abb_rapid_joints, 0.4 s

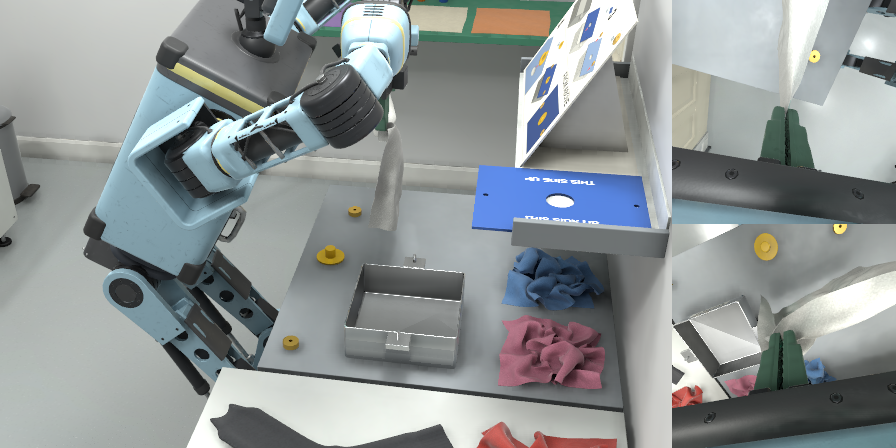R joints 151 26 -87 113 -57 94 -81, 363 -64 313, 0 0 -100, 18 98 0, 2. L joints 153 40 -92 121 124 -94 -8, 360 146 299, -1 0 -100, -100 -1 1, 2. Torso joints 385. Base. Camera 498 -1561 1041, -13 84 -53, 99 13 -2
T_ROB_R: MoveAbsJ [151.1,25.6,-87.5,112.7,-56.6,93.6,-81.1], vmax, fine, tool0;
T_ROB_R: g_MoveTo 2.0;
T_ROB_L: MoveAbsJ [153.2,40.5,-91.8,121.4,123.7,-93.8,-7.8], vmax, fine, tool0;
T_ROB_L: g_MoveTo 1.9;
Set_torso [385.2];
Set_base [0.0,0.0,0.0];

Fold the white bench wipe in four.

T_ROB_R: MoveAbsJ [151.1,25.6,-87.5,112.7,-56.6,93.6,-81.0], vmax, fine, tool0;
T_ROB_R: g_MoveTo 3.7;
T_ROB_L: g_MoveTo 0.0;
Set_base [0.1,0.1,0.0];
